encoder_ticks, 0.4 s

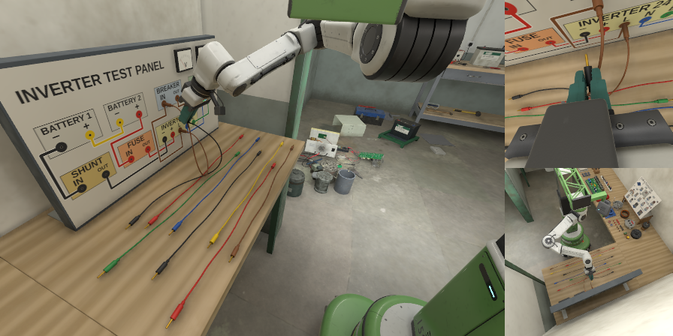R joints 66 92 -113 128 40 -60 81, 859 -83 217, 57 -2 -82, -3 -100 0, 10. Torso joints 534. Base. Camera 388 475 518, 31 -76 -57, -91 -41 5
2804,3091,759,3505,2500,1364,2973,10,534,0,0,2048

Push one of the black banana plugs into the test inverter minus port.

2762,2989,687,3371,2408,1428,2945,0,535,0,0,2048
